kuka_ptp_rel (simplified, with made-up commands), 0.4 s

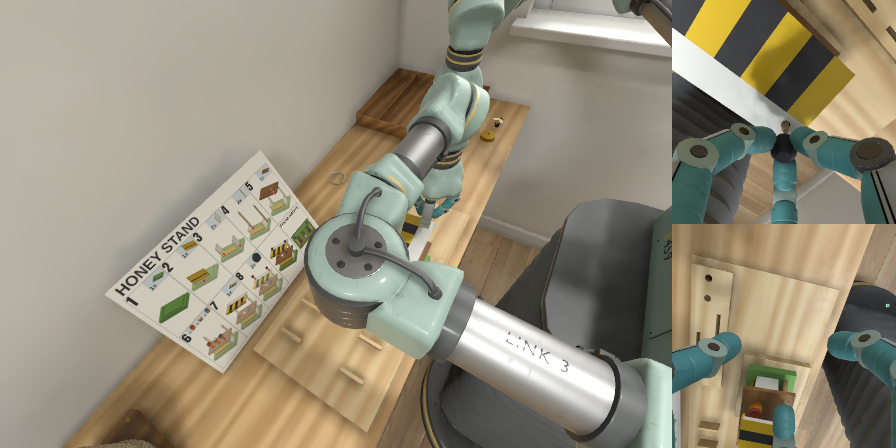R joints 115 45 -109 109 -105 102 45, 465 -230 282, 0 0 -100, -96 28 0, 69, tips 0 -42 147, 37 22 146, -37 21 147. L joints 94 8 -89 102 -121 110 40, 421 -45 226, 0 0 -100, 95 -31 0, 13, tips 0 14 146, 13 -8 145, -13 -7 146. Torso joints 365. Base. Camera 328 350 728, 39 -46 -80, -84 -54 -10

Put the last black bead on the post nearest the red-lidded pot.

R: GRIP(69.9)
L: PTP_REL {A1 -0.62, A2 -0.11, A3 -0.44, A4 -0.33, A5 -0.43, A6 -0.53, A7 0.00}
L: GRIP(0.0)
